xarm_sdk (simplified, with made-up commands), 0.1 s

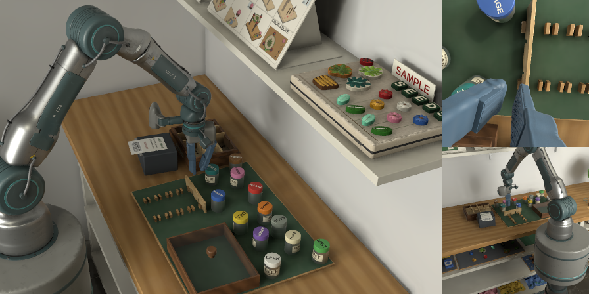R 519 -224 96, 0 -1 -100, -64 77 -1, 12. Base. Camera -811 -1006 1201, 74 39 -56, 47 -88 1
arm.set_servo_cartesian([519.4, -224.0, 95.9, -179.6, -0.2, -140.5])
arm.set_gripper_position(113)
base.move(0.0, 0.0, 0.0)

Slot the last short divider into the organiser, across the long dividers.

arm.set_servo_cartesian([498.5, -233.1, 92.6, -179.7, -0.2, -132.0])
base.move(0.2, 0.1, 0.0)
